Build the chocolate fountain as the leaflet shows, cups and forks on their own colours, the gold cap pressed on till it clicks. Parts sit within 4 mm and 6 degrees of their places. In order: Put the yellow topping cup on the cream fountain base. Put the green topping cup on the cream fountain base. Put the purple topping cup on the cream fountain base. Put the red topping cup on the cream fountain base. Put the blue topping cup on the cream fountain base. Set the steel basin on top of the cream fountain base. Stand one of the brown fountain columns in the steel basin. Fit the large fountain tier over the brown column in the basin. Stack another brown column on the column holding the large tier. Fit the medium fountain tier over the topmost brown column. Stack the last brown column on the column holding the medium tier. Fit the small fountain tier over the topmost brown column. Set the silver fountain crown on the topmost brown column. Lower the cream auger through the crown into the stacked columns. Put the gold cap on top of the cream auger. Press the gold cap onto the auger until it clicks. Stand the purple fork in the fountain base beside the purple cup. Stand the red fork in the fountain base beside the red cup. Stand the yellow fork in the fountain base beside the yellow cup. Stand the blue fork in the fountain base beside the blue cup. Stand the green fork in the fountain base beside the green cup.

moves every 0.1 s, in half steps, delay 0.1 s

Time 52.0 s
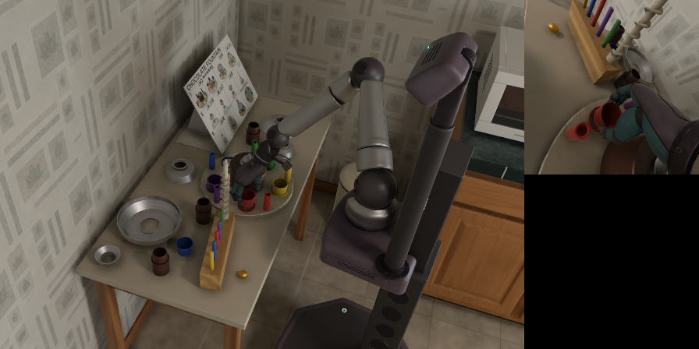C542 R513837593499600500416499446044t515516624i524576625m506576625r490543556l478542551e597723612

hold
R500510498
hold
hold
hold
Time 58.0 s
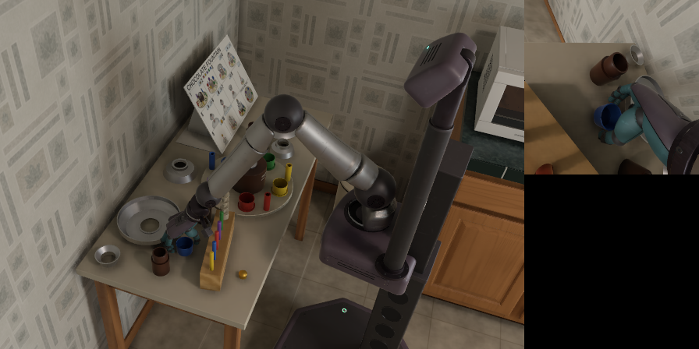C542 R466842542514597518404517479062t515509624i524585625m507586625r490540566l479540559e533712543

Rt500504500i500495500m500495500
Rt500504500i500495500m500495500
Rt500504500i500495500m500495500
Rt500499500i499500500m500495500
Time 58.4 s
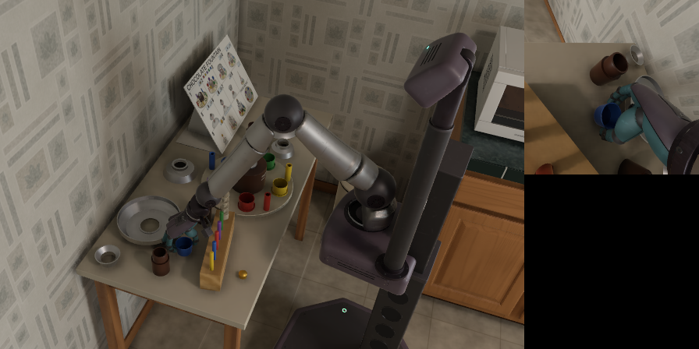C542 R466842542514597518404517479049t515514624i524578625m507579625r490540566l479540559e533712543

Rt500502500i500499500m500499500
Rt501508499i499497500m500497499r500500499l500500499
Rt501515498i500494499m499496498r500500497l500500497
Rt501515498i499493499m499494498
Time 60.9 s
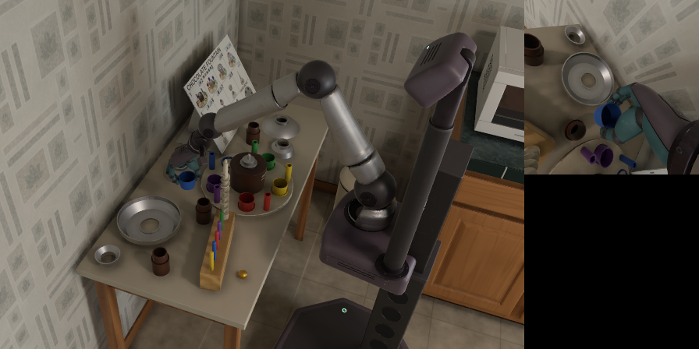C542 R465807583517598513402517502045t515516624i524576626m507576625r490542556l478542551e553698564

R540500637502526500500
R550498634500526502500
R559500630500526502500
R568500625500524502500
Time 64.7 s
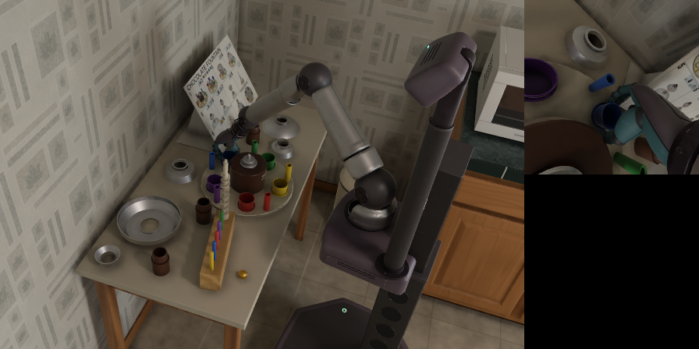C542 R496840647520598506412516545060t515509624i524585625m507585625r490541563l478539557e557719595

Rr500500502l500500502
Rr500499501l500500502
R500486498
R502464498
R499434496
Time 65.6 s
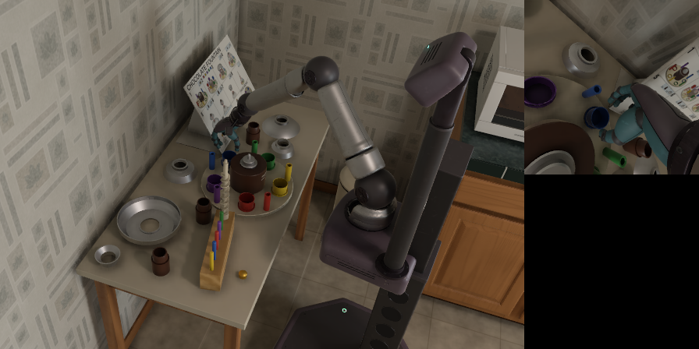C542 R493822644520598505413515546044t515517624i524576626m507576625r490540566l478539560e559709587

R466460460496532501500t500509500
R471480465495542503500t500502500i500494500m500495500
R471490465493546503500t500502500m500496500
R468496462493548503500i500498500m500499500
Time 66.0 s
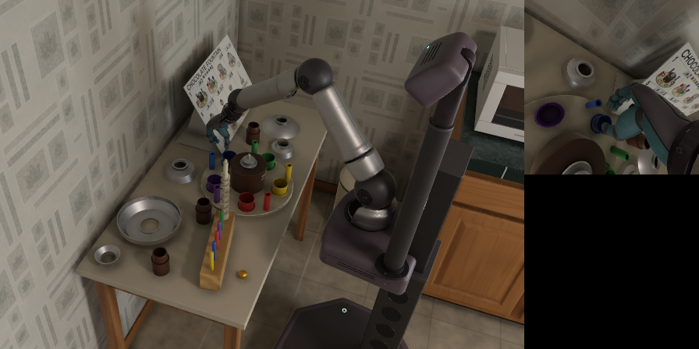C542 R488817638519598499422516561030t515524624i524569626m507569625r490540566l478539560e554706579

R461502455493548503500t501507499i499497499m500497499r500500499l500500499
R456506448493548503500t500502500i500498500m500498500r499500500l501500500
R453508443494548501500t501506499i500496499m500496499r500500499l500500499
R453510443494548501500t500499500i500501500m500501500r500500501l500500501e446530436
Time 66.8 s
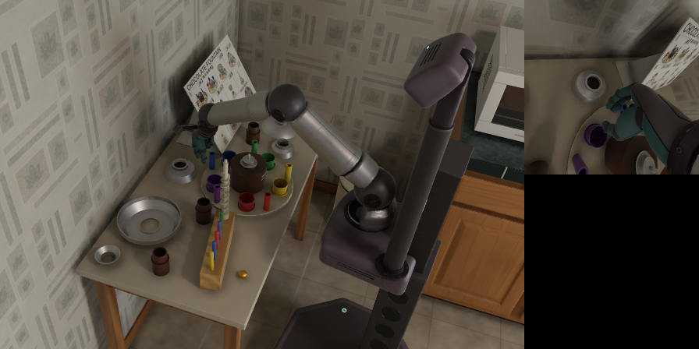C542 R472819619510598482467520592025t515527624i523567625m507568625r490540566l478539560e535713556

R453512441493548503500
R453510441493548503500
R453510441493548503500
R455510442493548503500
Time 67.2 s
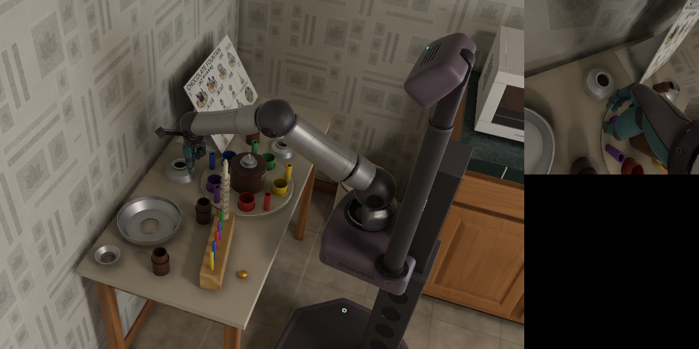C542 R464821609503597477494523597025t515527624i523567625m507568625r490540566l478539560e528719547

R453512441493548503500
R453512441493548503500
R455512442493548503500
R460512449493544503500
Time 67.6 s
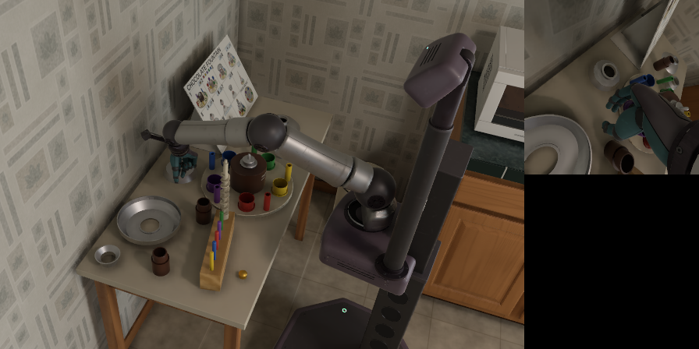C542 R455823598494596474522527594025t515527624i523567625m507568625r490540566l478539560e523727542

R467514456493540503500
R475524467493532503500
R484538477
R490540486
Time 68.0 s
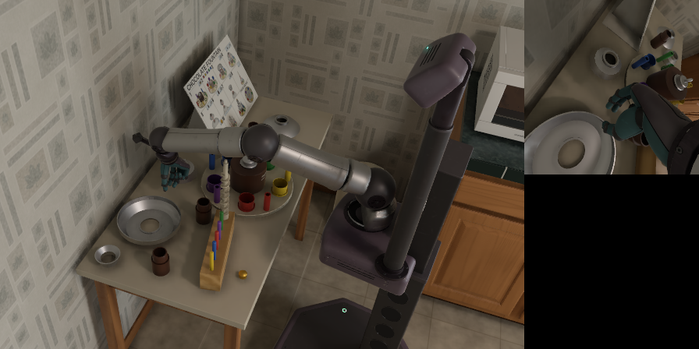C542 R448827591486595473542531585025t515527624i523567625m507568625r490540566l478539560e519735540

R497528493
R500510500500500500500
hold
hold
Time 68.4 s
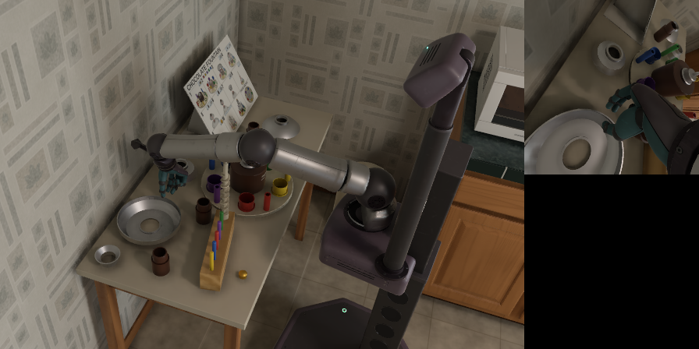C542 R447831589486595472544531585025t515527624i523567625m507568625r490540566l478539560e518739541

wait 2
R502514500
R504530501
R504544501
R504542503
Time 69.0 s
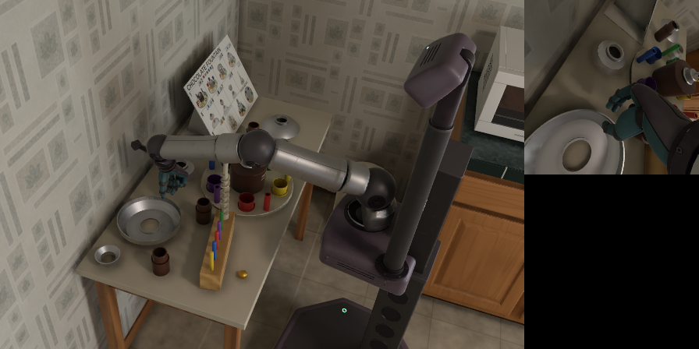C542 R447834589486595472543531585025t515527624i523567625m507568625r490540566l478539560e518741541

R504530503
R504516503
hold
hold
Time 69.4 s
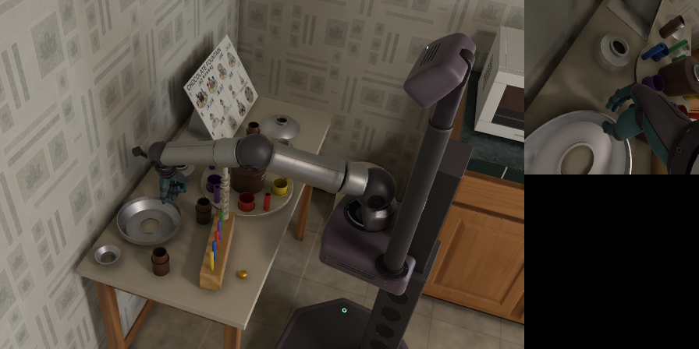C542 R447840590486595472543531585025t515527624i523567625m507568625r490540566l478539560e517744542

hold
Rt500503500i500496500m500496500
hold
Ri500496500m500496500
Rt500503500i500496500m500496500
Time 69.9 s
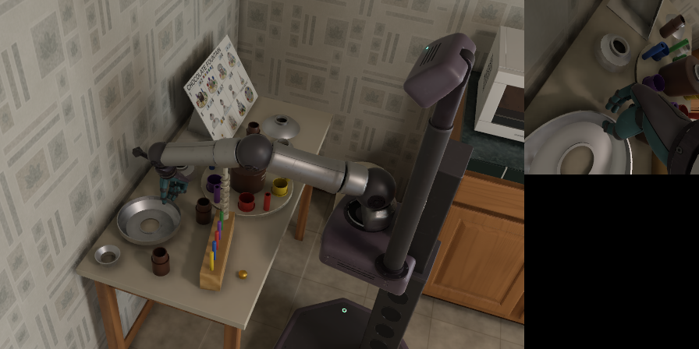C542 R448840590486595472543531585020t515529624i523564625m507564625r490540566l478539560e517744542

Ri500496500m500496500
R502498500t500503500i500496500m500496500
Rt500503500i500496500m500496500
Ri500496500m500496500
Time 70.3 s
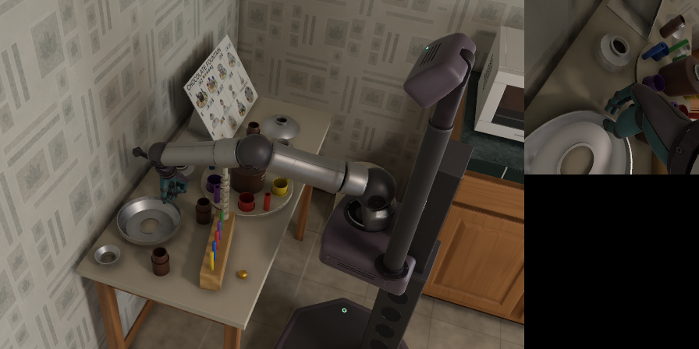C542 R447840590486595472543531585012t515532624i523559625m507560625r490540566l478539560e517744542

Rt500503500i500496500m500496500
Rt500501500i500495500m500495500
Rt500498500i500495500m500495500
Ri500495500m500495500
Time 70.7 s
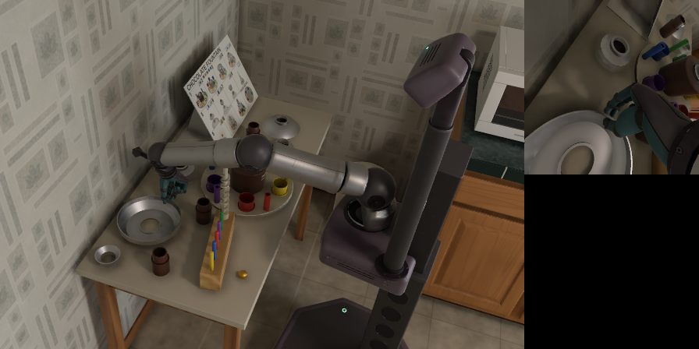C542 R447840590486595472543531585007t515533624i523555625m507555625r490540566l478539560e517744542

Rt500506499i500498499m500498499l501500499
Rt502521493i498493496m499493495r500500498l501500498
Rt504535484i496486492m498487491r500500497l501500497
Rt506541477i495480489m498482488
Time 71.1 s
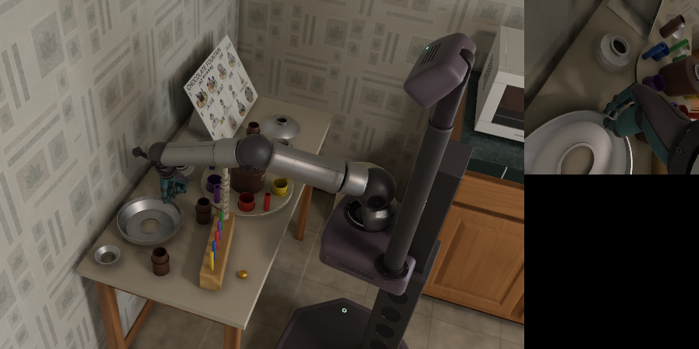C542 R447840590486595472543531585000t515536623i523551624m506551624r490540565l479539559e517744542

Rr500500497l501500497
Rt505539477r500500497
Rl501500498
Rr500500497l500500498
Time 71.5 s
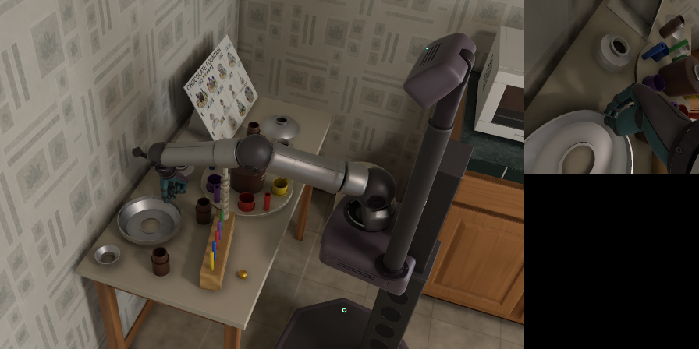C542 R447840590486595473544531585000t516538623i522550624m506551624r490540562l479539556e516744541

Rl500500498
hold
R502486500r500501497l500501498
R502466500
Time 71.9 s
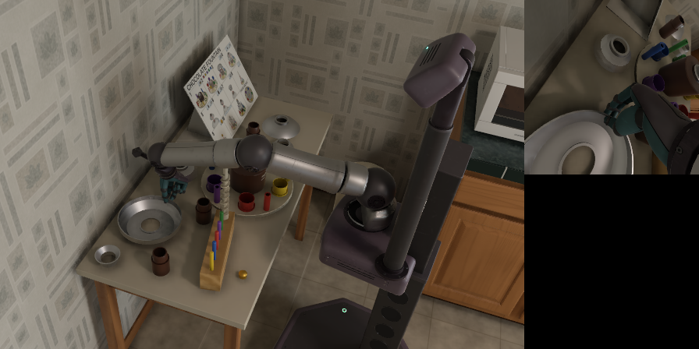C542 R448840590486595473544530585000t515538623i522550624m506551624r490540559l479539553e516744541

R506436503
R512410510
R525394522500498502500i496482490r499501499l500501499
R540394537500496502500
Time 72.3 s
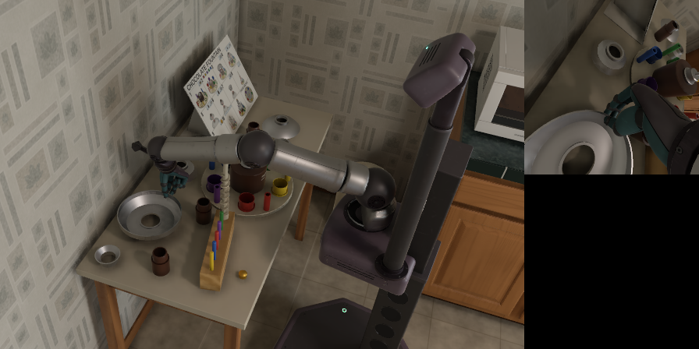C542 R448832590486595473544530585000t515537623i522550624m506551624r491541557l479540552e518739541

R551410549498486500500
R556430554498474500500i496482491r500502499
R561448561498462500500
R571460571500458502500
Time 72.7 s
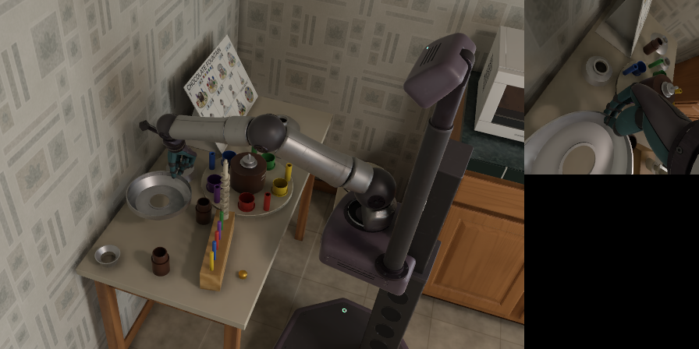C542 R455816598488595472537530588000t515537623i523550624m506551624r490542556l478541551e524726542

R581464583500458502500
R590464590500458500500
R592464593500458500500
R592466591500458500500
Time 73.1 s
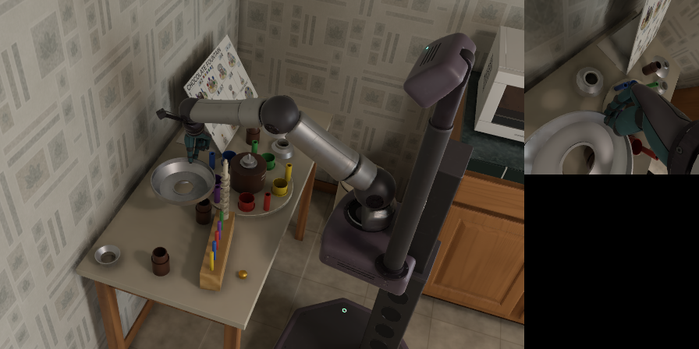C542 R470809613496596471511530595000t515538623i522550624m506551624r490543556l478541551e534712550

R592466591498460500500
R592466591498460500500
R592464593500460500500t504539477l500501500
R592466591500460502500
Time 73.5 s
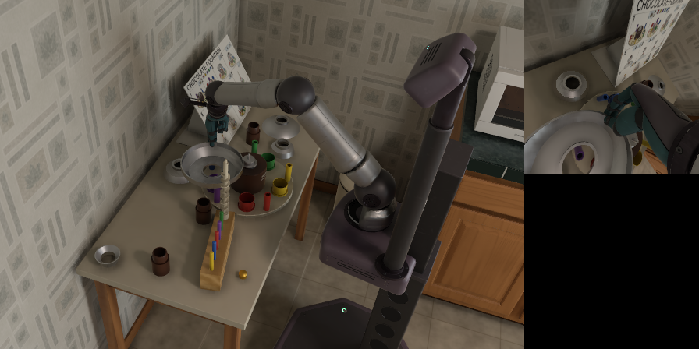C542 R486804629503596471488530595000t515538623i522550624m506551624r490543556l478541551e544704560

R585470583500462502500
R577478574498464500500
R557496556498472500500
R536520537
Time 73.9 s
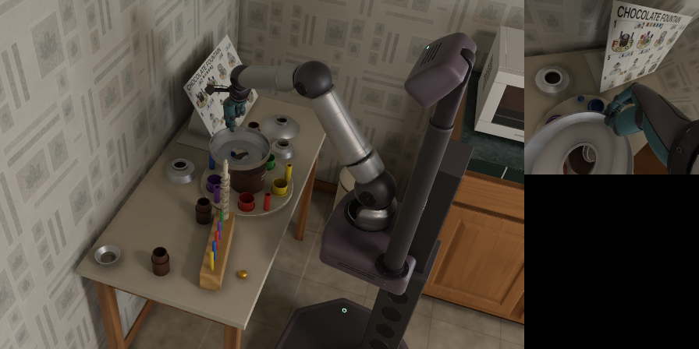C542 R499800642509596472469529591000t515538623i522550624m506551624r490543556l478542551e553701568

R521530518
R509522506500498500500
hold
hold
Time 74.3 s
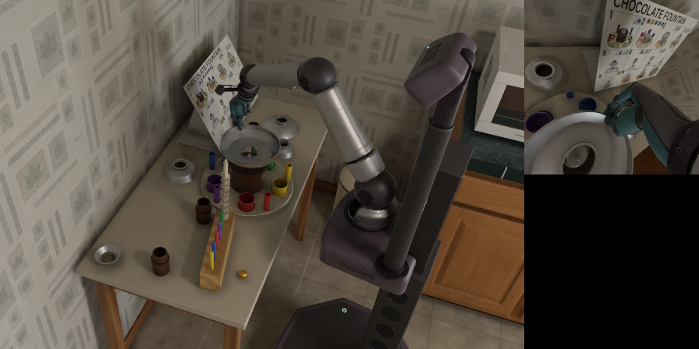C542 R503803647511596473463529588000t515537623i522550624m506551624r490543556l478542551e555702574

R502498498498500498500
hold
hold
hold
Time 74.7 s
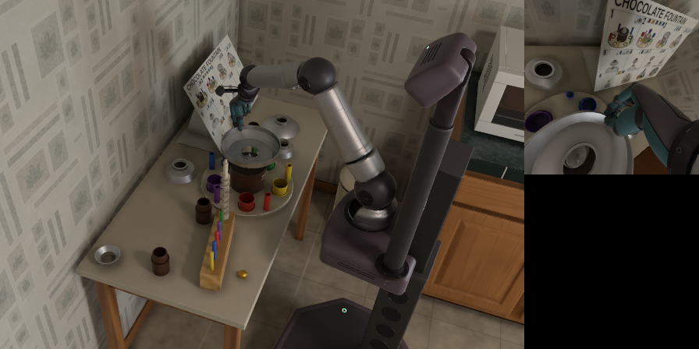C542 R504804647511596473463529588000t515538623i522550624m506551624r490543556l478542551e555702573

R498504498
R495512495498500498500
R495522495
R499526496
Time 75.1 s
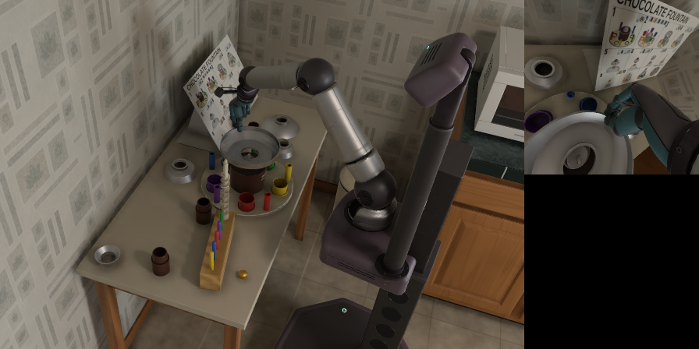C542 R503805646512596473463529588000t515537623i522550624m506551624r490543556l478542551e554703574

R502530498
R502532498
R502534498
R500532498t503539477i497483491
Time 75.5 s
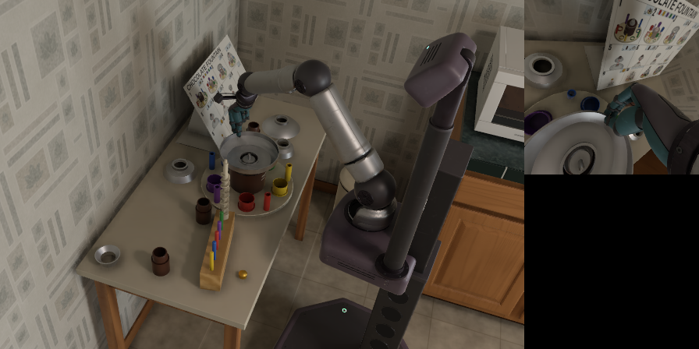C542 R503812646512596473463529588000t515537623i522550624m506551624r490543556l478542551e552706575

R502522498
hold
hold
hold
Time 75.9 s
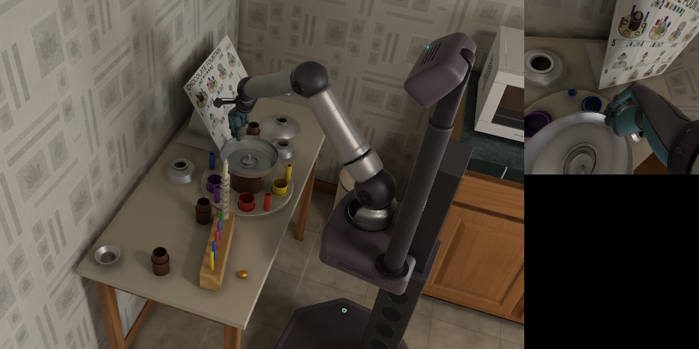C542 R503815646512596473463530588000t515538623i522550624m506551624r490543556l478542551e551707576

R502498498t502530486i497487494m499486492
Rt500511496i499496498m500495497
Rt500499500i501501500m500501500
Rt501497500i502503500m500503500
R502498500500500500500t500495500i501505500m500505500
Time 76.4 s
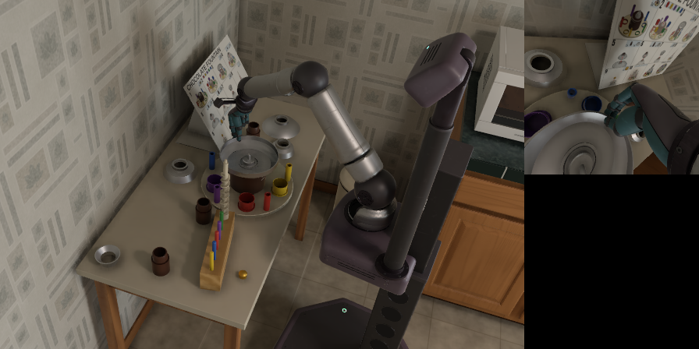C542 R503815646512595473463530588001t515536624i522551625m506552624r490543556l478542551e551707576

Rt500492500i501513500m500512501r500498504l501498503
Rl500499503
Rt501497501i501508501r500498507l500499504
Rr500500504l500499502
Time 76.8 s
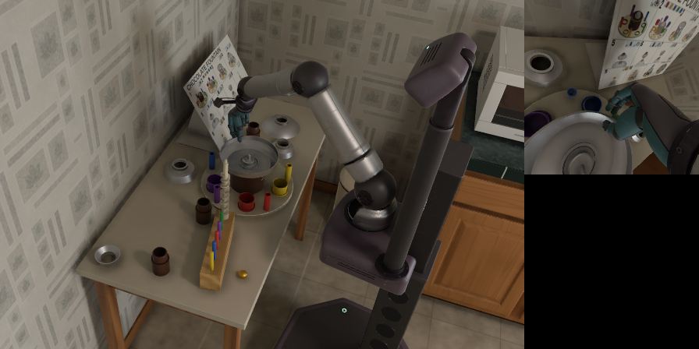C542 R503815646512595473463530588021t515528624i523564625m506564625r490541560l478541554e551707576

Rr500500502l501498504
Rt500501500r500500502
Rl501499503
Rr500500502
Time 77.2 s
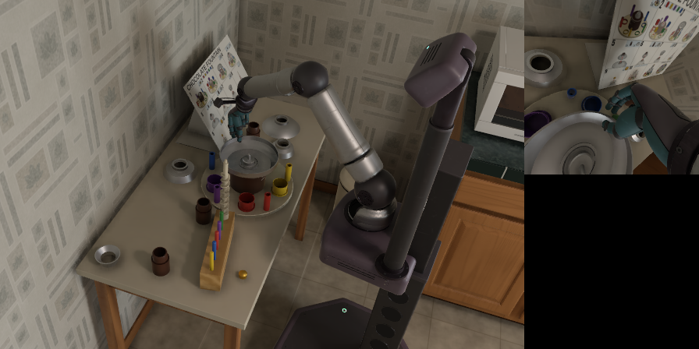C542 R503815646512595473463530588021t515529624i523564625m506564625r490541563l479539558e551707576

Rr500500502l500500502
R500496498
R500478498r500499501
R504460503500500502500t500494500i500506500m500506500r500499501
R512452524505504507500t500482500i500518500m500518500
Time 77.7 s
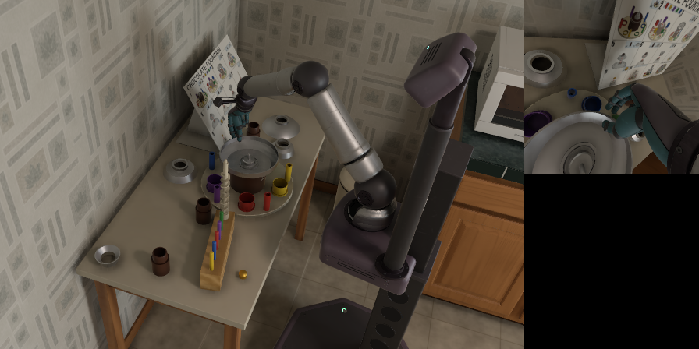C542 R503812646512595473463530588022t515528624i523565625m506565625r490540566l479539560e552706575

R526460551508508513500t500475500i500525500m500525500
R537476581513514520500
R547488603516516527500
R552498614517518531500
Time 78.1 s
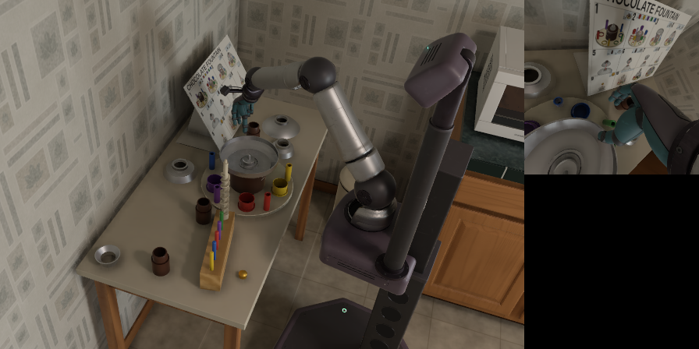C542 R506807655503597477465522591069t515505625i523589626m506589625r490540566l479539560e555704577

R554502615519520532500
R550508602521520532500
R542518586521520532500
R533542568514514523500
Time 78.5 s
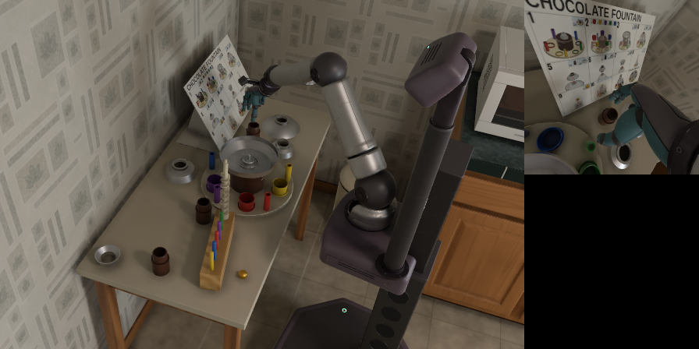C542 R514808677480598490475504597072t515503624i523590625m506590625r490540566l479539560e567707590

R525564557
R516574537
R509566518
R504540503
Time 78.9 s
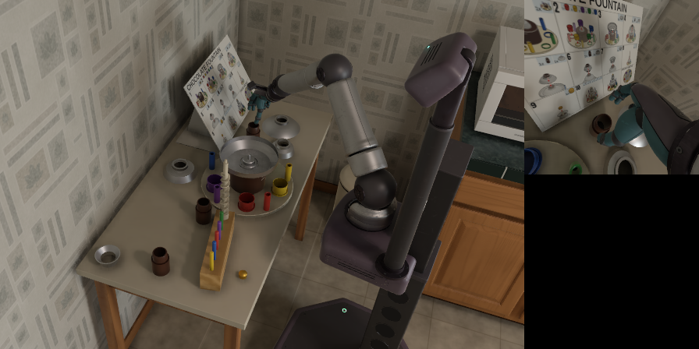C542 R517818685475597494478500597072t515503624i523590625m506590625r490540566l479539560e570713599

hold
hold
R500500498
hold
R500502498
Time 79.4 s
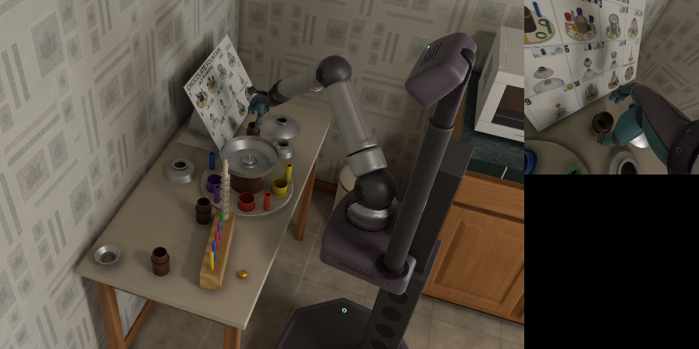C542 R518822685475597494478500597072t515503624i523590625m506590625r490540566l479539560e570716601

R503518496
R503536496
R503554496
R502560498
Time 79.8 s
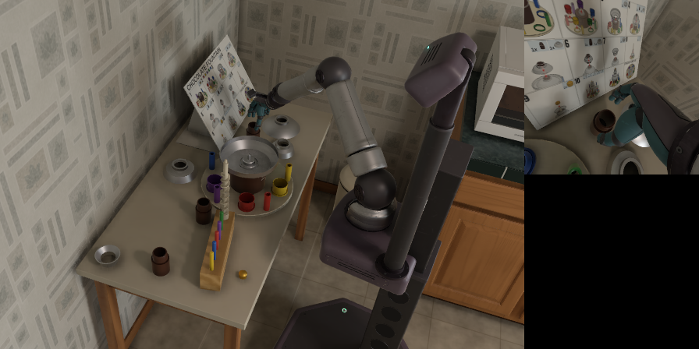C542 R518826685475597494478500597072t515503624i523590625m506590625r490540566l479539560e570718602

R502560498
R502552498
R502536498
R502520498
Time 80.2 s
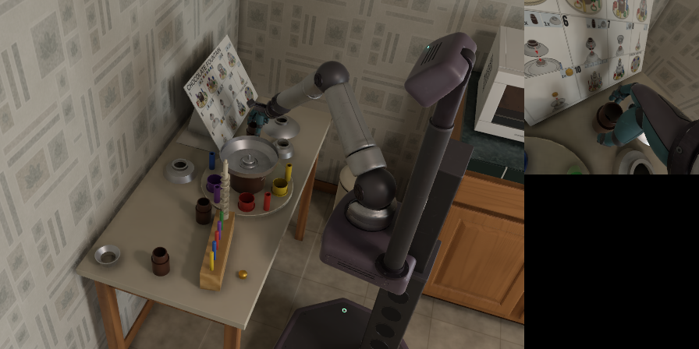C542 R518837685475597494478500597072t515503624i523590625m506590625r490540566l479539560e570725607

R500506498
hold
hold
Rt500505500i500496500m500495500
hold
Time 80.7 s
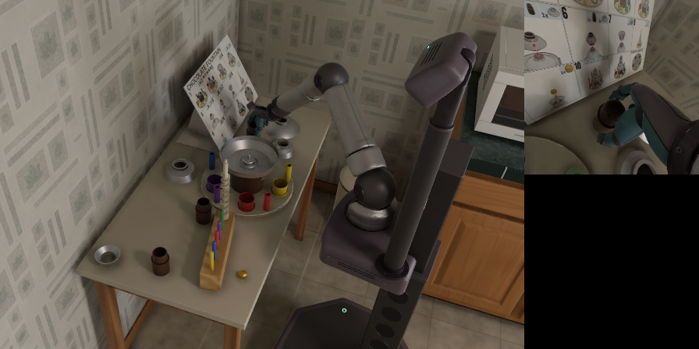C542 R518838685475597494478500597072t515503624i523590625m506590625r490540566l479539560e570726608

Rt500505500i500495500m500495500
Rt500505500i500495500m500495500
Rt500504500i500495500m500495500
Rt500504500i500495500m500495500
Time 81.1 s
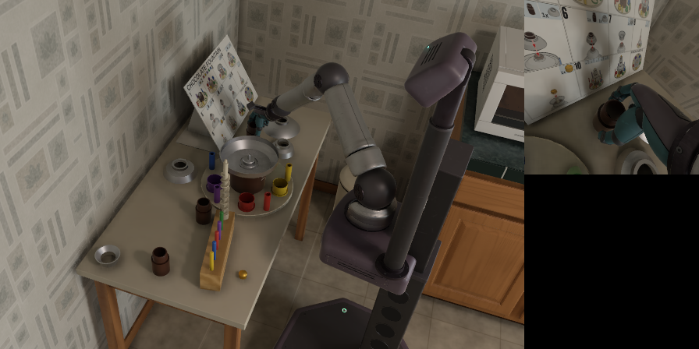C542 R518838685475597494478500597059t515509624i523584625m506583625r490540566l479539560e570726608

Rt500504500i500495500m500495500
Rt500504500i500495500m500495500
Rt500504500i500495500m500495500
Rt500499500i500495500m501500500
